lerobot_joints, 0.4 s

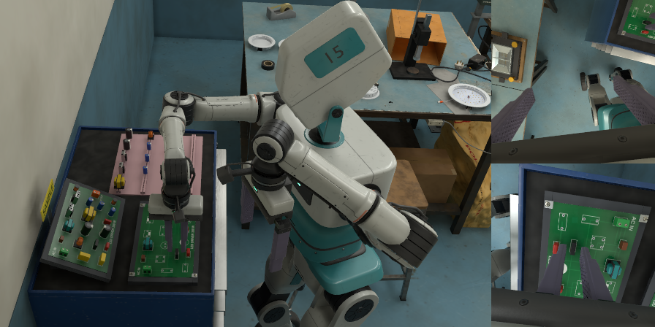R joints 96 14 -85 87 -85 97 6, 455 -14 48, 0 0 -100, 93 -38 0, 23. L joints 151 44 -110 89 -47 115 -133, 364 259 321, 0 0 -100, 0 -100 0, 128. Torso joints 380. Base. Camera 763 949 1202, -34 -68 -65, -91 40 7
{"right_j1.pos": 95.7, "right_j2.pos": 13.7, "right_j3.pos": -85.0, "right_j4.pos": 87.4, "right_j5.pos": -84.9, "right_j6.pos": 96.6, "right_j7.pos": 6.4, "right_grip.pos": 18, "left_j1.pos": 151.2, "left_j2.pos": 44.0, "left_j3.pos": -110.3, "left_j4.pos": 88.8, "left_j5.pos": -46.8, "left_j6.pos": 114.5, "left_j7.pos": -133.3, "left_grip.pos": 100, "t1.pos": 380.0, "forward.pos": 0.0, "left.pos": 0.0, "turn_left.pos": 0.0}

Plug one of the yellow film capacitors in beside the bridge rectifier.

{"right_j1.pos": 97.3, "right_j2.pos": 27.9, "right_j3.pos": -84.3, "right_j4.pos": 100.8, "right_j5.pos": -82.0, "right_j6.pos": 97.8, "right_j7.pos": 5.9, "right_grip.pos": 18, "left_j1.pos": 151.2, "left_j2.pos": 43.9, "left_j3.pos": -110.3, "left_j4.pos": 88.7, "left_j5.pos": -46.8, "left_j6.pos": 114.6, "left_j7.pos": -133.3, "left_grip.pos": 100, "t1.pos": 379.6, "forward.pos": 0.0, "left.pos": 0.0, "turn_left.pos": 0.0}
